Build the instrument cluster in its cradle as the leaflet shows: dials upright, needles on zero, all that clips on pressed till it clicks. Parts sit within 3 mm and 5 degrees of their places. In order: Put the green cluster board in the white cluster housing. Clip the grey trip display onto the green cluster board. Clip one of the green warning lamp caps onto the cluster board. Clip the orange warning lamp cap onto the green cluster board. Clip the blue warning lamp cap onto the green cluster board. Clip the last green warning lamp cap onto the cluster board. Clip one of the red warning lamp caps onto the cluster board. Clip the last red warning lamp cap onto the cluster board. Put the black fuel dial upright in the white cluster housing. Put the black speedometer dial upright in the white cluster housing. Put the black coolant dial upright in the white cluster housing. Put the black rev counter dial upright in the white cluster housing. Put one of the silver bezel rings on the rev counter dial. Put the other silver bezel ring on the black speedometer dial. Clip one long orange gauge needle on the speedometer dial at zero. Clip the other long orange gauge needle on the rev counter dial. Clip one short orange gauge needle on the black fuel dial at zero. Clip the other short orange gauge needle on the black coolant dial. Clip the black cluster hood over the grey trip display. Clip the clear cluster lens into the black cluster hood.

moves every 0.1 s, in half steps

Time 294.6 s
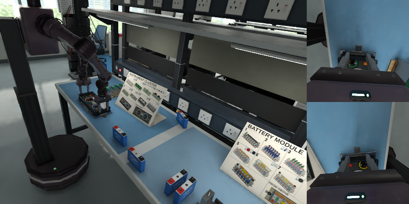C528 R420678531501600499424500435050e414553479 L363678597498600501576501565051e324580651

R491504508 L506504492
R491502508
L504498493
hold
hold
R496498504 L499496499
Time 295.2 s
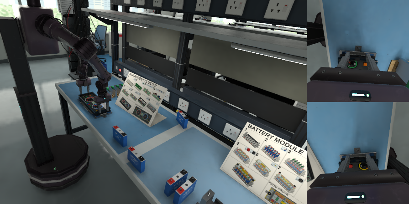C528 R420679531501600500424501435050e414554480 L363679597499600501576500565051e324580651

R500496500 L494494503
R500490497 L496490504
R499486496 L497486503
R496484501 L499484499
R493484507 L501486496
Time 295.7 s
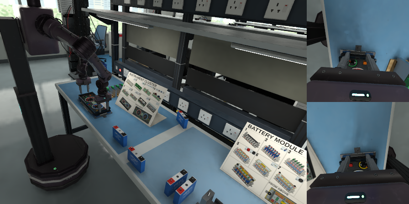C528 R420677531500600501424500435050e414553478 L363676597499600500576500565051e323579652

R486490514 L511492486e518494487
R480496522 L520496478
R483500517 L513500485
R491504506 L503504494
R496504501 L497506500
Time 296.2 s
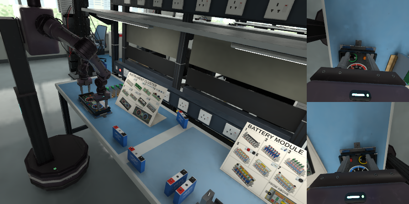C528 R417676534500600500424500435050e415554480 L366676593499600500576500565051e327579649

R497504500 L496504501
L499502501
hold
hold
R499508499 L497508500
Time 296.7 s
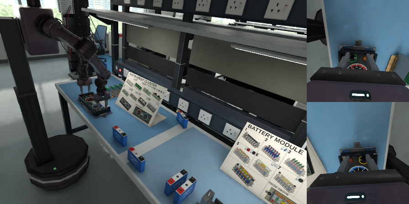C528 R417677534500600500424500435050e415554480 L366676593500600500576500565050e327579649

R499514499 L497512500
L497512500
hold
R499506499 L499506501
R499500499 L499500501
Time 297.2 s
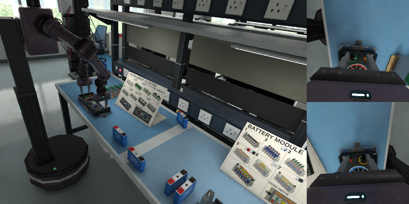C528 R417677534500600500424500435050e415554481 L366677593500600500576500565051e327579649

hold
hold
L497500500
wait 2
R499474496 L494470503
R500448492500500500521 L490440507500500500512e503472523
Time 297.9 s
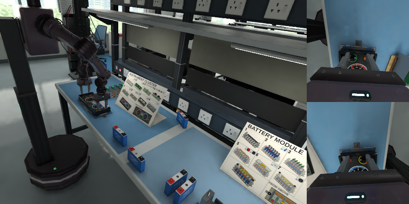C528 R417675534500600500424500435050e414553479 L366674594499600500576500566051e326579650

R500432483 L486420514e514442531
R500424475500500500530 L477414520500500500518e519416537
R503424472 L466420531e512402544
R503430475 L453432541500500500517e495404547
R502444482 L440452553e467430552
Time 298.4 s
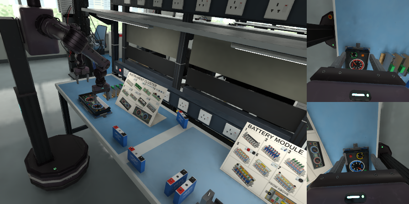C528 R418655527500600501424500435080e407542468 L359653600500600500576500566075e328557661

R502458487 L433470563499500501505e439458557
R499476493 L429486567e423474556
L429496567
L430500563
L436500557
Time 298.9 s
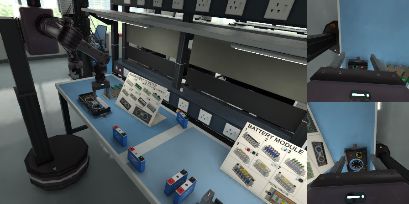C528 R419649526500600500424500435080e404539465 L342649617500600500575500566080e306549676

L447500546
L460500534
L477500520
L491498508
hold
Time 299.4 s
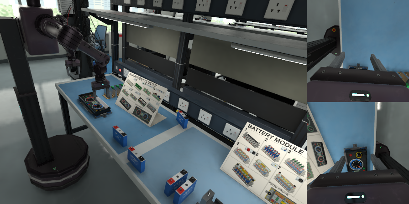C528 R419649526499600500424500435080e404539465 L332649626500600500576500566080e293547680

R499498499
hold
L497500500
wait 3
L497500500
R494498503 L496500501
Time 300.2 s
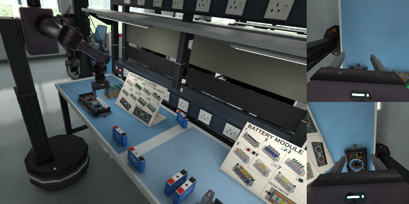C528 R419649526499600500424500435080e404539465 L332649626500600500576501566080e293547680

hold
L496500501
hold
hold
hold
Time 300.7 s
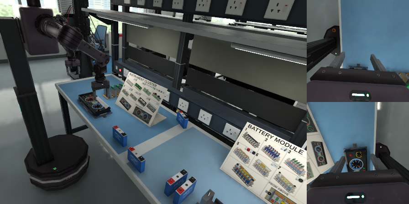C528 R419649526499600500424500435080e404539465 L332649626500600500576501566080e292547680

hold
hold
hold
hold
hold
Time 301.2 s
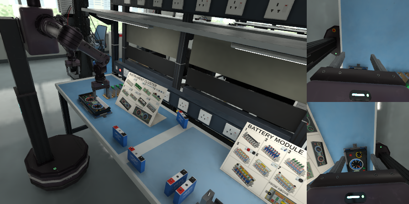C528 R419649526499600500424500435080e404539465 L332649626500600500575501566080e292547680

done
